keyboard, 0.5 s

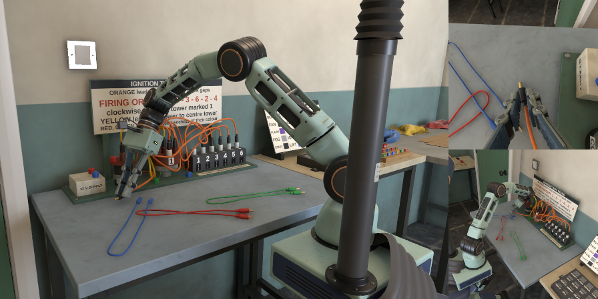R -279 346 937, -28 85 -45, -86 -1 51, 13. Base. Camera 387, 0 23 97, 100 -2 0

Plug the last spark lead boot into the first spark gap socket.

> d83 r63 w54 i26 q9 j3 x13
